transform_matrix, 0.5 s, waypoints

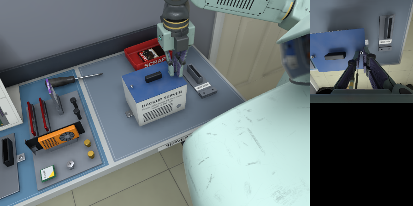R 569 -8 132, 0 0 -100, -10 -100 0, 8. Camera 104 249 611, 60 -24 -77, -42 -91 -4
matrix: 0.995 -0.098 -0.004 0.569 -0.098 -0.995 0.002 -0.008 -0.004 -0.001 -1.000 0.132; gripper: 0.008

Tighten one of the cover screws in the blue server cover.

matrix: 0.249 -0.969 -0.001 0.573 -0.969 -0.249 0.001 -0.002 -0.001 0.001 -1.000 0.132; gripper: 0.000
